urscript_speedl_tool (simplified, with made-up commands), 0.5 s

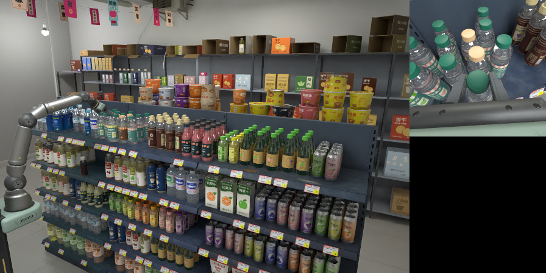R -670 362 2086, 58 61 54, 68 0 -73, 40. Base. Camera 896, 0 25 97, 100 0 0

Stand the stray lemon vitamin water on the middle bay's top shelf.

speedl(in_tool([0.040, 0.216, 0.065, -0.27, 0.00, 0.20]), a=5)
rq_move(179)
set_base([0.000, 0.000, 0.000])
